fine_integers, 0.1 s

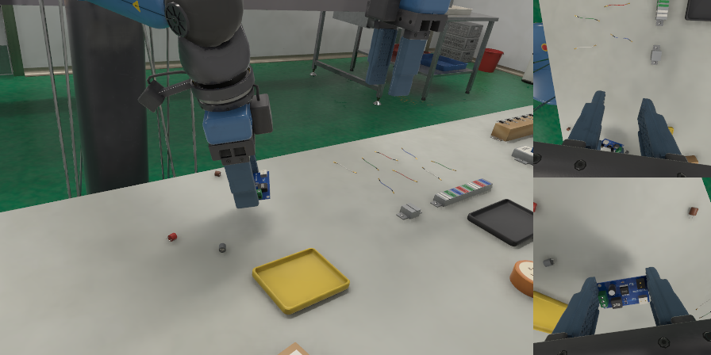R 537 -12 54, 0 31 -95, -84 51 16, 54. L 563 184 182, 0 0 -100, 99 -15 0, 40. Camera 937 -281 328, -70 53 -48, 55 83 11
53651,-1183,5432,-14283,25991,4076,5376,56254,18441,18213,23765,20511,56,3963

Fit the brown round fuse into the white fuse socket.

53981,-1732,5903,-15405,24266,5021,4377,53236,14812,15719,25153,18808,31,3963
